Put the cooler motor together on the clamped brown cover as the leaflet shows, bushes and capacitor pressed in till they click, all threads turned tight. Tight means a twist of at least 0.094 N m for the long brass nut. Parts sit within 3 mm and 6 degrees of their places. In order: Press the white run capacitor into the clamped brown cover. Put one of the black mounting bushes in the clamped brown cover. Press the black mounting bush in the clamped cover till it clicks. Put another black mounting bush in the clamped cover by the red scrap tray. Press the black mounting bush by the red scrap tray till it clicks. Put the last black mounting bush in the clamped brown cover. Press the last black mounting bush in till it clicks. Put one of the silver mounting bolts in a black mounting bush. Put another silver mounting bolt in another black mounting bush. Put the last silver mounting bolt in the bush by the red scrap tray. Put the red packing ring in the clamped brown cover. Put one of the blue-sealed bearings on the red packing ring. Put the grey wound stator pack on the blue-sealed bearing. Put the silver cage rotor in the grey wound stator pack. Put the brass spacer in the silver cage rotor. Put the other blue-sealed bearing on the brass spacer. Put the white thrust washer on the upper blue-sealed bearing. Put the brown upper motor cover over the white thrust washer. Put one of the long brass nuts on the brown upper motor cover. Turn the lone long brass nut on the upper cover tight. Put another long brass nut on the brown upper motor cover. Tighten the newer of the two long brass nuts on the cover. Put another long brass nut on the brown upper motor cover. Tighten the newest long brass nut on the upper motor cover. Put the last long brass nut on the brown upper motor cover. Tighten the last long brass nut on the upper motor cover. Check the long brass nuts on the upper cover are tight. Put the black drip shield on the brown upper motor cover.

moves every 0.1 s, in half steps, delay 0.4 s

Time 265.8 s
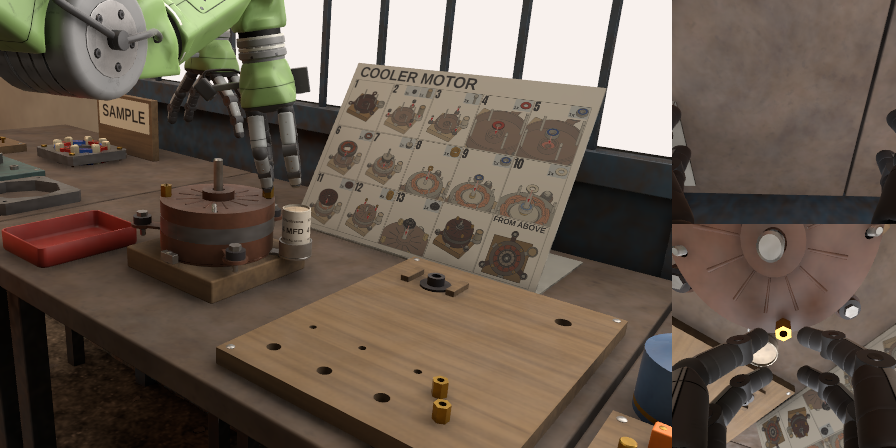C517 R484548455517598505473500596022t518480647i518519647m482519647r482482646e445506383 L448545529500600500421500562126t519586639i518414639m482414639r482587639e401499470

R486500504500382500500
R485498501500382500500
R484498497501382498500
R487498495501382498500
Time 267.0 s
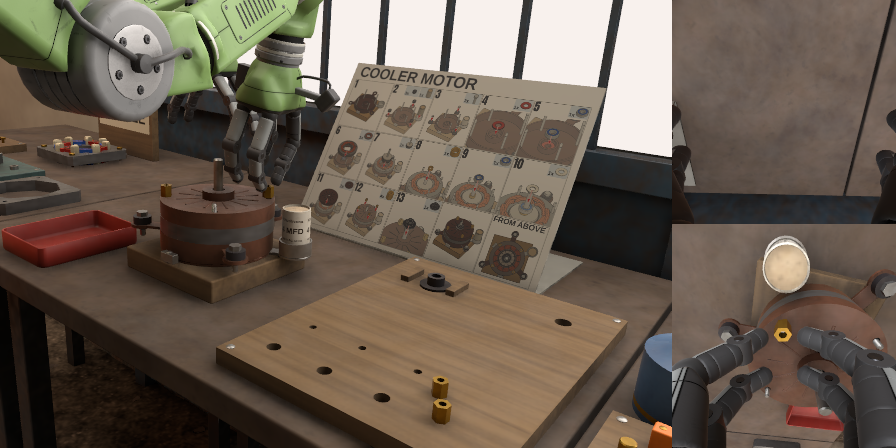C517 R476549456484598506468501405022t518480647i518519647m482519647r482482646e450509387 L448545529500600500421500562126t519586639i518414639m482414639r482587639e401499470

R499498497
Rt500504500i500497500m500497500r500502501
R499500497t500506500i500495500m500495500r500504501
Rt500506500i500495500m500495500r500505500
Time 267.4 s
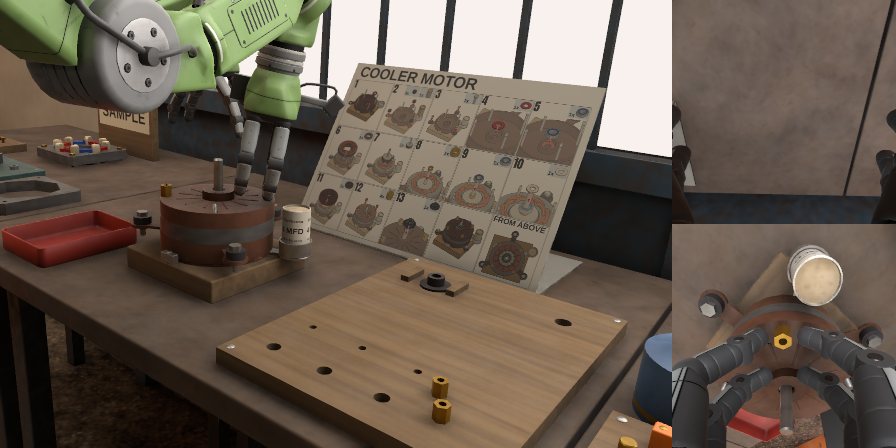C517 R476551454483599499509501400022t518480647i518519647m482519647r482482646e450508389 L448545529500600500421500562126t519586639i518414639m482414639r482587639e401499470

Rt500506500i500494500m500495500r500506500
Rt500503500i500494500m500495500r500506500
Rt500500499i500499500m500494500r500506500
Rm500494500r500506500
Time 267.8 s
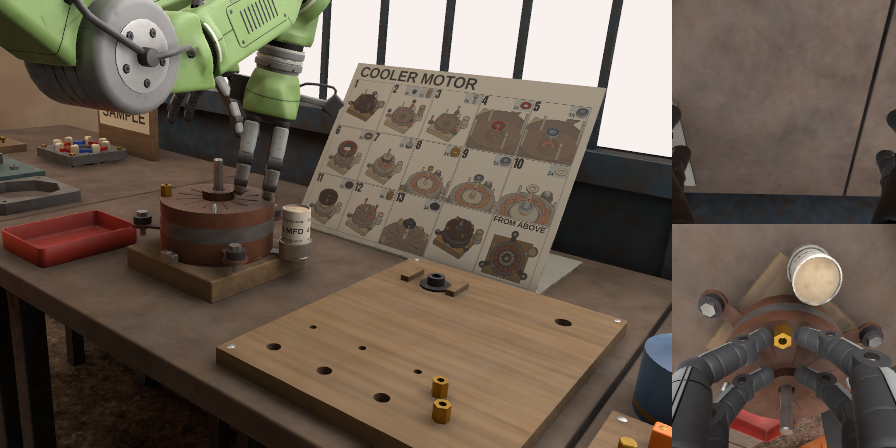C517 R476551454483599499509501400013t518486647i518515647m482515647r482485647e450508389 L448545529500600500421500562126t519586639i518414639m482414639r482587639e401499470

Rm500494500r500506500
Rt500504499i500494498m500496498r500504498
Rt500510496i500486494m500490494r500510494
R501500498500508500500t500514494i500480491m500483490r500517490
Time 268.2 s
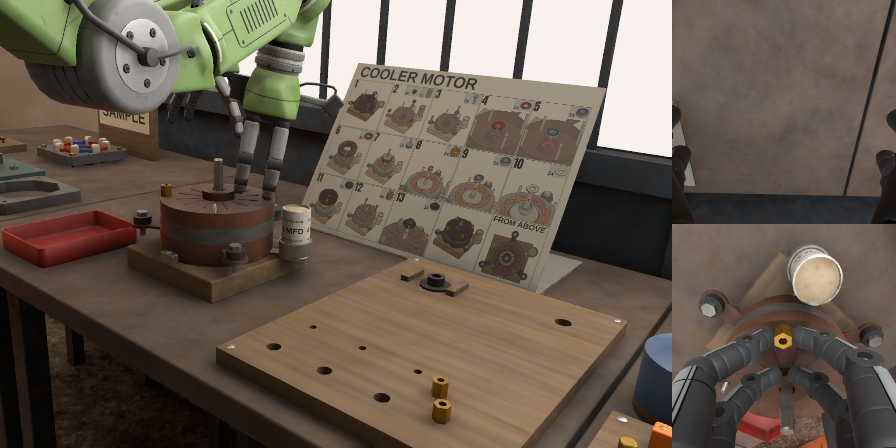C517 R476551454483599499509501400011t518486647i518513648m482510647r482491647e450508389 L448545529500600500421500562126t519586639i518414639m482414639r482587639e401499470

R499498504499546502500t500515494i500479490m500483491r500518490
R499498508499586502500t500514494
R503498510500606500500
R505498510500610500500
R508498507500610500500
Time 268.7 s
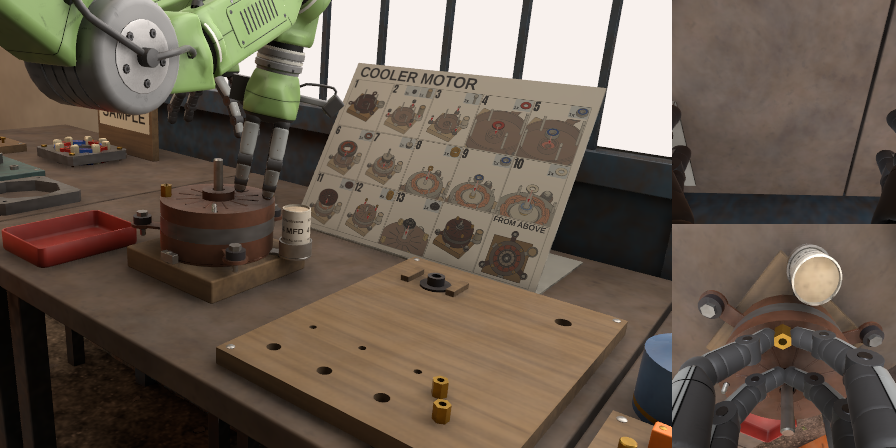C517 R476551454483599499506501400008t518487646i518511647m482506645r482495646e450508389 L448545529500600500421500562126t519586639i518414639m482414639r482587639e401499470

R509498505500610500500
R511498504500612500500
R513498500500610500500
R512498496499610497500
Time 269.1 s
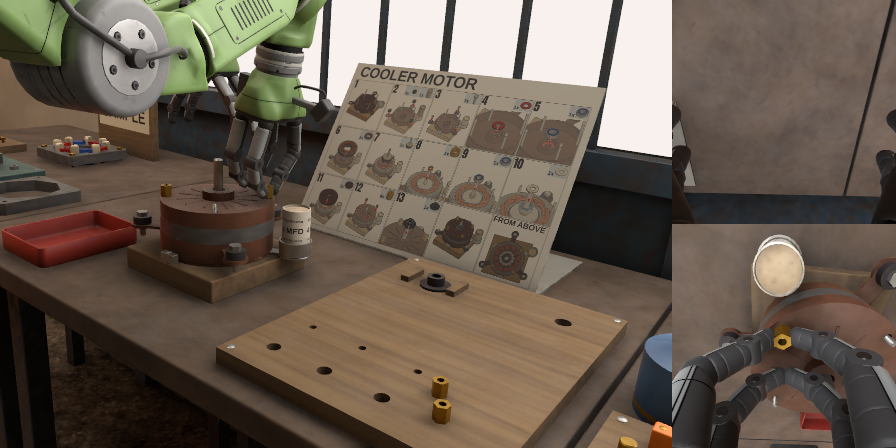C517 R476551457486598510439500421007t518488646i518511646m482506645r482495645e449508385 L448545529500600500421500562126t519586639i518414639m482414639r482587639e401499470

R513498494499610497500
R512498491500610500500
R510498489500610500500
R509498486500612500500
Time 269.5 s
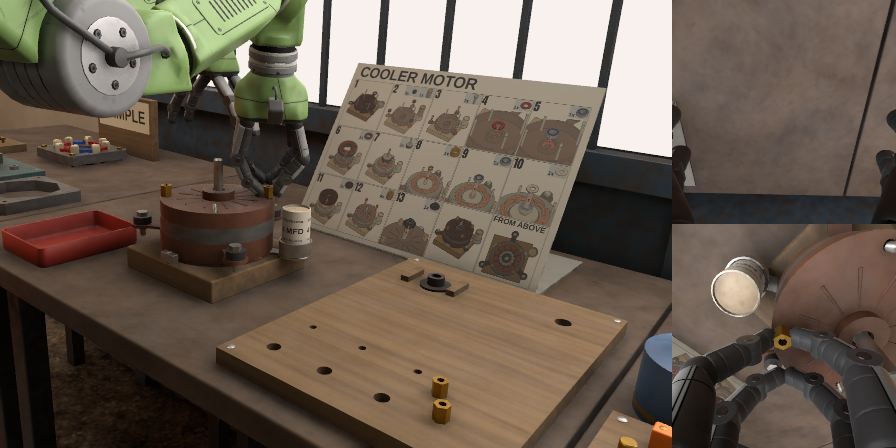C517 R480551459500598517400499501007t518488646i518511647m482506645r482495645e445507381 L448545529500600500421500562126t519586639i518414639m482414639r482587639e401499470

R505498485500612500500
R502498482498610499500
R500498483498610499500
R498498482500610500500
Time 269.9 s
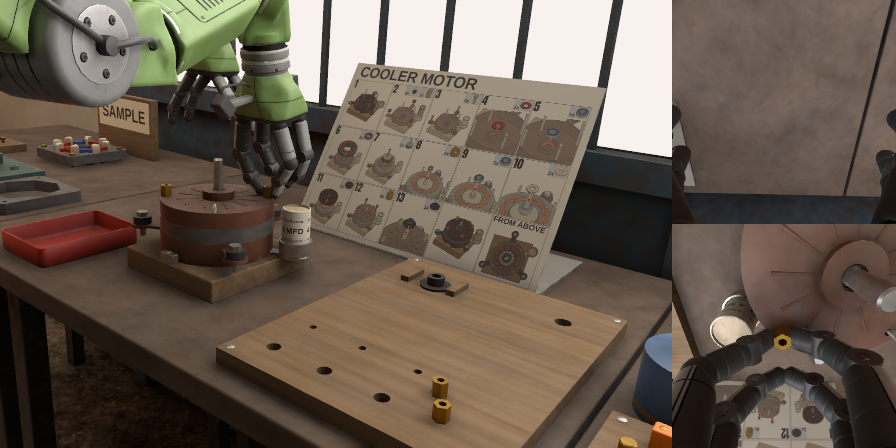C517 R483551458511599513426500567007t518488646i518511647m482506645r482495645e444505381 L448545529500600500421500562126t519586639i518414639m482414639r482587639e401499470

R493498483500610500500
R491498484500610500500
R490498486499610502500
R488498487499612502500
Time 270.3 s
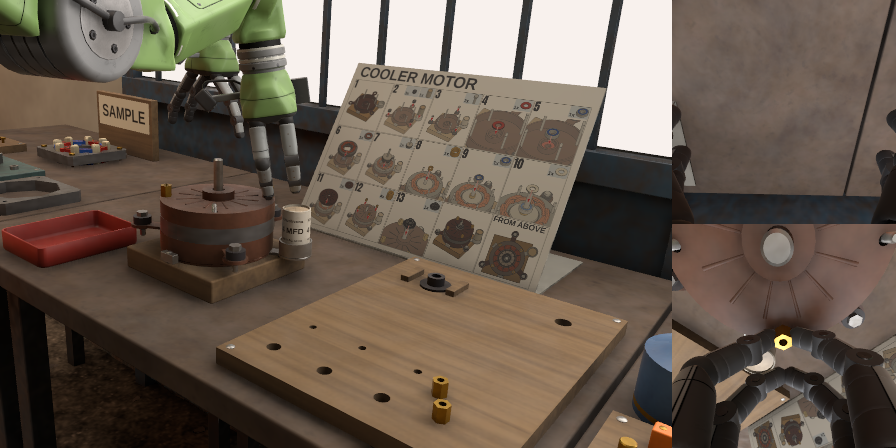C517 R484551455517598500499500600007t518488646i518511647m482506645r482495645e445501383 L448545529500600500421500562126t519586639i518414639m482414639r482587639e401499470

R484498490500612500500e512480519
R483498494500610500500e512492515
R484498497500610500500e511492510 Le502502501
R485498499500610500500e511492506
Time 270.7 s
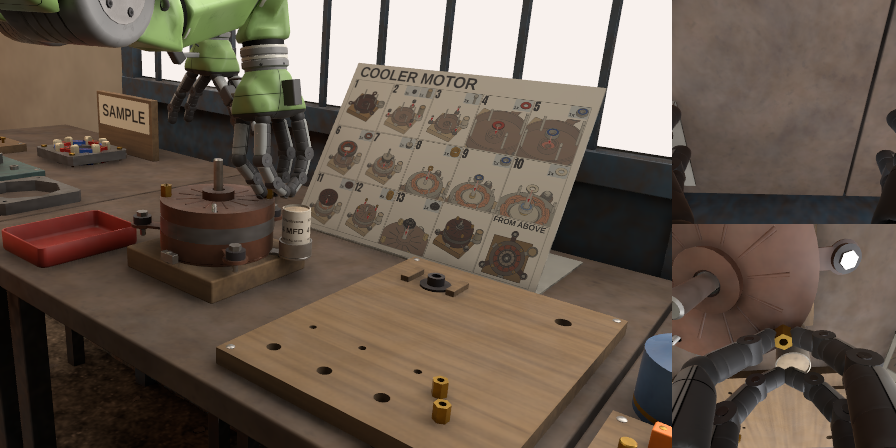C517 R483551451512599487573500568007t518488646i518512647m482506645r482495645e446494388 L448545529500600500421500562126t519586639i518414639m482414639r482587639e401499470

R485498501500602500500
R491498501500564500500
R496498499500524500500
hold
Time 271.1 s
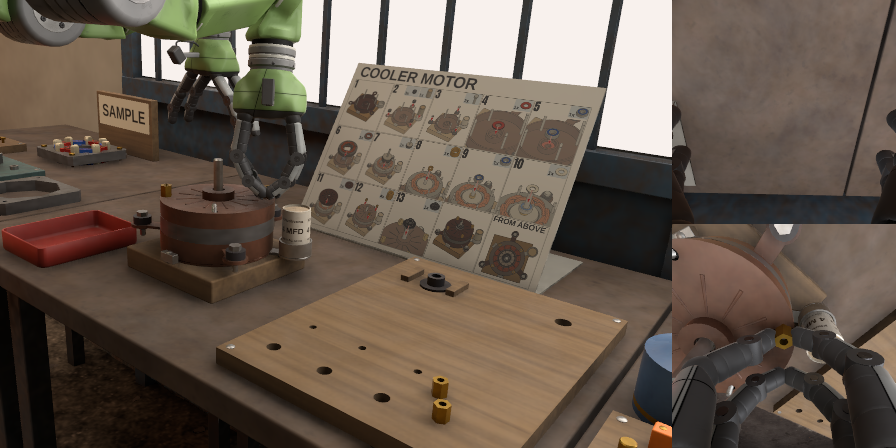C517 R479551450497598483598500482007t518488646i518512647m482506645r482495645e449490391 L448545529500600500421500562126t519586639i518414639m482414639r482587639e401500470

hold
R499496497502500501500t500510496i499484493m500487494r500513494
R497496497502502501500t500503499i500494498m500496498r500504498
R497494497t500499500i500501500m500501500r500499500
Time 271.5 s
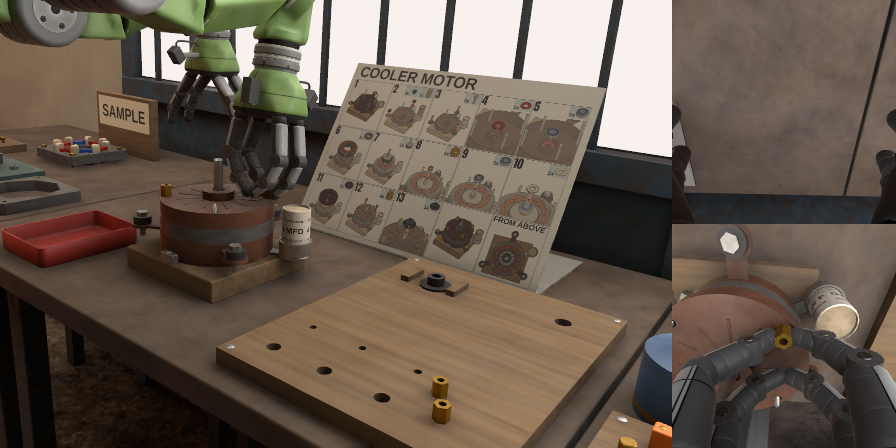C517 R478551451491598485584500445007t518488646i518512647m482506645r482495645e450488391 L448545529500600500421500562126t519586639i518414639m482414639r482587639e401500470

R499490497t500499500i500501500m500501500r500499500e501506503
R499486497t500498500i500501500m500502500r500499500e501508503 Le500498500
R499484497500492500500t500498500i500502500m500502500r500498500e501504504
R506488496500452500500t500495500i500505499m500507500r500493500e500506506
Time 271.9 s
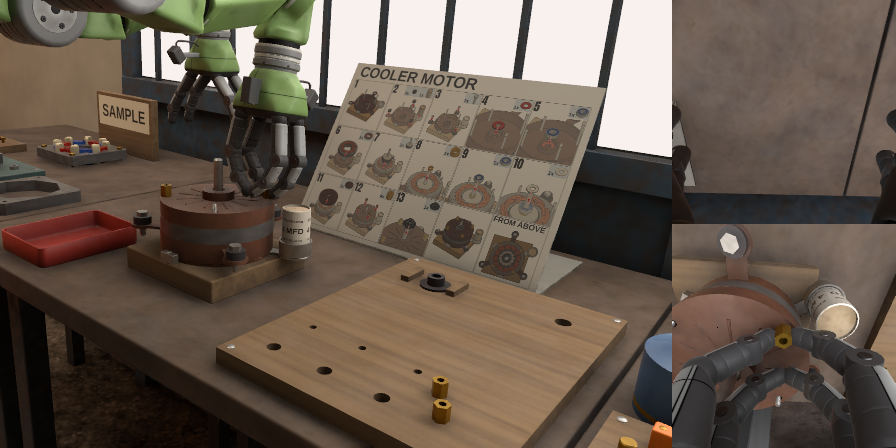C517 R477551451490598486583500445008t518488647i518512647m482506646r482494646e450488390 L448545529500600500421500562126t519586639i518414639m482414639r482587639e401500470

R511496493500408500500m500509500r500490500
R514498496500386500500m500508501r500491501
R513498498500382500500m500506501
R512500502500382500500
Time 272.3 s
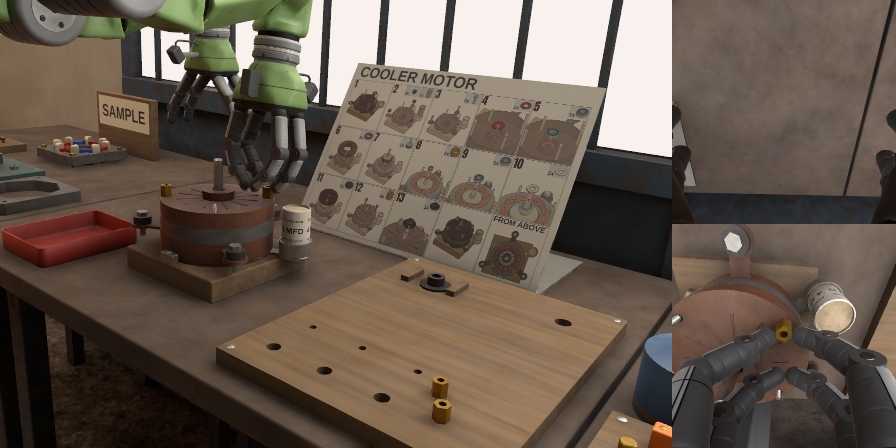C517 R477548451491599486585500447013t518485647i518515647m482508646r482492646e449489390 L448545529500600500421500562126t519586639i518414639m482414639r482587639e401499470

R511500504500382500500r500498500
R511500506500382500500
R508500507500382500500
R505500510500382500500
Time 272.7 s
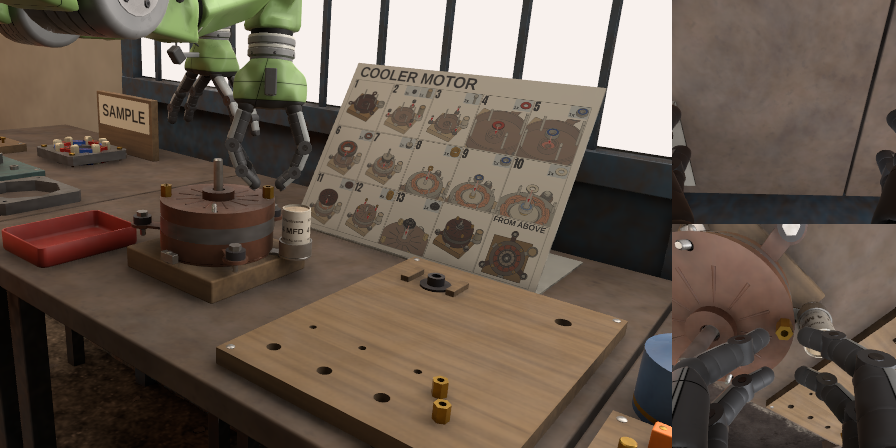C517 R481548451505599484595500531022t518481647i518519647m482518647r482482647e447496390 L448545529500600500421500562126t519586639i518414639m482414639r482587639e401500470

R502498511500382500500
R500498513500382500500
R498500512500382500500
R494500511502382501500
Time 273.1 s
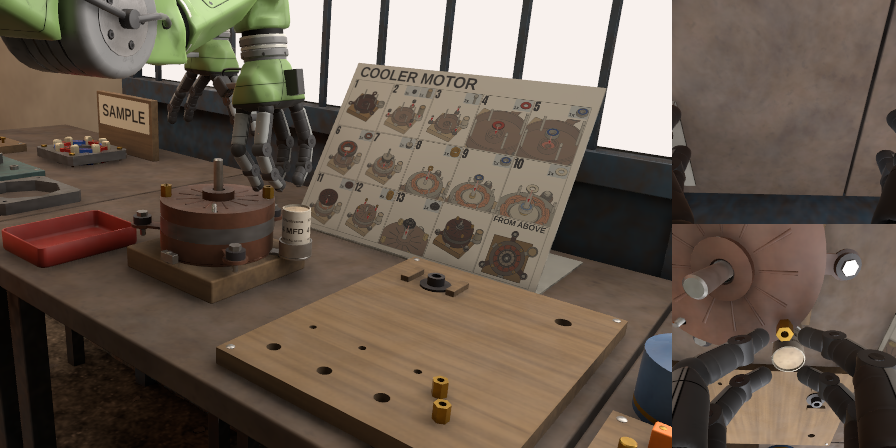C517 R483548452515599492546500589022t518481647i518519647m482519647r482481647e446502387 L448545529500600500421500562126t519586639i518414639m482414639r482587639e401500470

R490498509502382501500
R487498506500382500500
R485498505500382500500
R487500502500382500500
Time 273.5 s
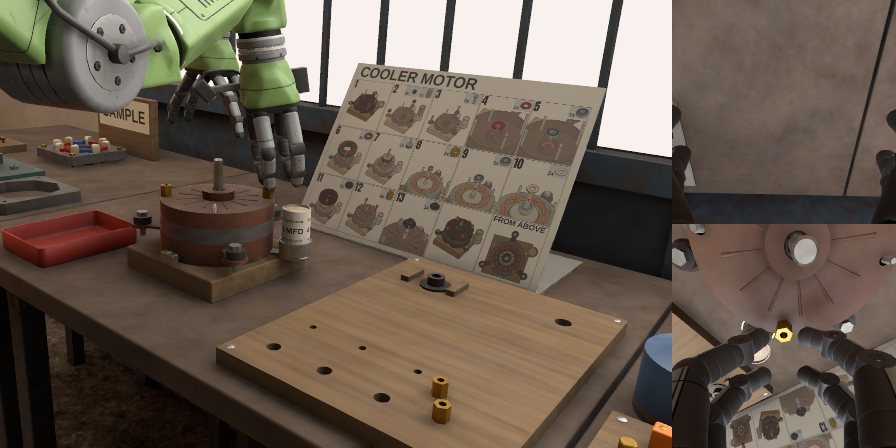C517 R483548456516599506462500592022t518481647i518519647m482519647r482481647e445508384 L448545529500600500421500562126t519586639i518414639m482414639r482587639e401500470

R485500499500380500500
R485498495502382501500
R486498491502382501500
R487500489500382500500
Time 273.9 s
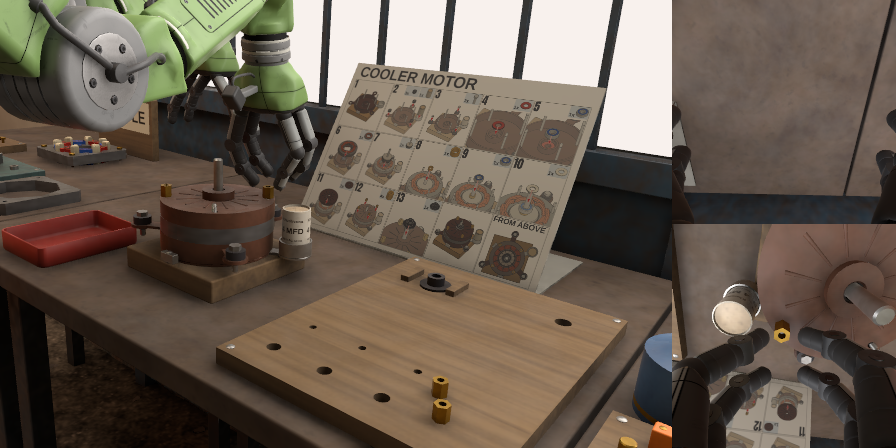C517 R480548458503599517402500519022t518481647i518519647m482519647r482481647e446511383 L448545529500600500421500562126t519586639i518414639m482414639r482587639e401500470

R489500488500382500500
R493510485500382500500e510478519 Le502502501
R496518486500390500500e506474513 Le499496497
R497514490500432500500
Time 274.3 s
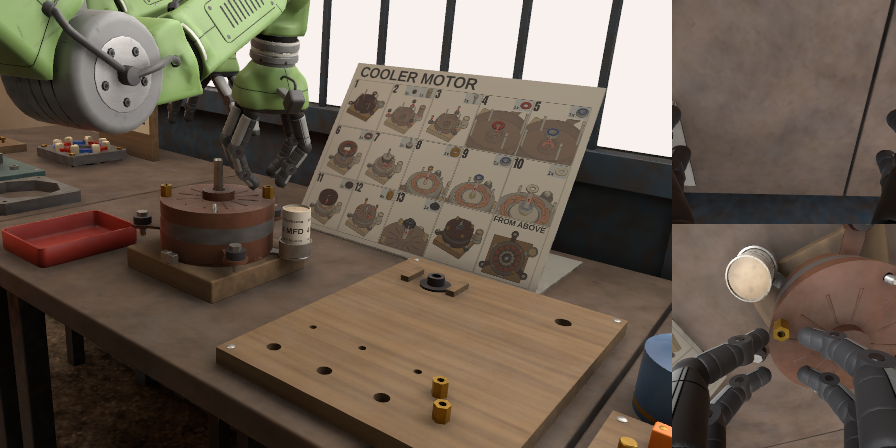C517 R477548457489598513423500436022t518481647i518519647m482519647r482481647e449511386 L448545529500600500421500562126t519586639i518414639m482414639r482587639e401500470

hold
hold
hold
R499498497502500501500t500503500i500497500m500497500r500503500
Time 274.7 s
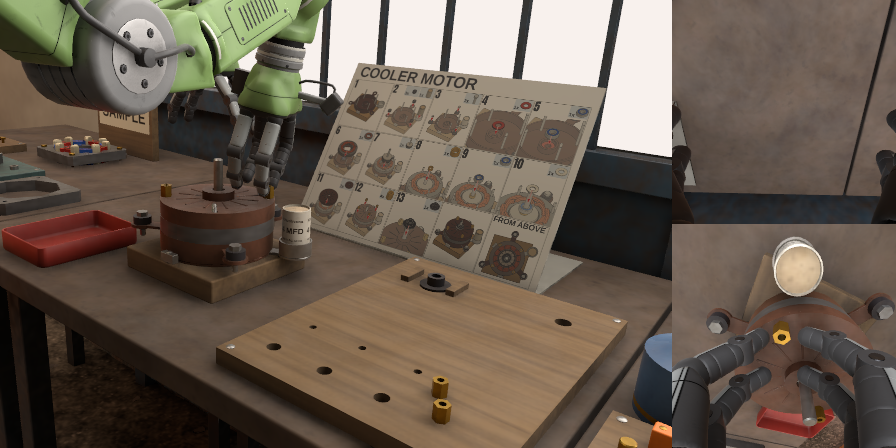C517 R476550455482598502488500401022t518481647i518519647m482519647r482481647e450507388 L448545529500600500421500562126t519586639i518414639m482414639r482587639e401500470

R499500497t500506500i500495500m500495500r500505500
R499500497500500500500m500495500r500505500
Rt500506500i500495500m500495500r500505500
Rt500501500i500495500m500495500r500505500
